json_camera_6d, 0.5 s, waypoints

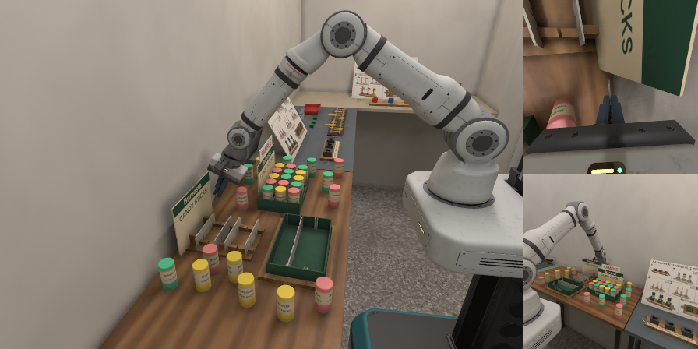R -141 57 1028, -37 77 52, -89 -46 5, 2. Base. Camera 569, -4 -89 -45
{"arm": {"position": [-0.141, 0.057, 1.028], "rotation": [-0.277, 0.441, -0.853, -0.886, -0.460, 0.050], "gripper": 0.002}, "base": [0.000, 0.000, 0.000]}

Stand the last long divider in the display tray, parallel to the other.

{"arm": {"position": [-0.105, 0.006, 0.946], "rotation": [-0.277, 0.450, -0.849, -0.916, -0.392, 0.091], "gripper": 0.000}, "base": [0.000, 0.000, 0.000]}
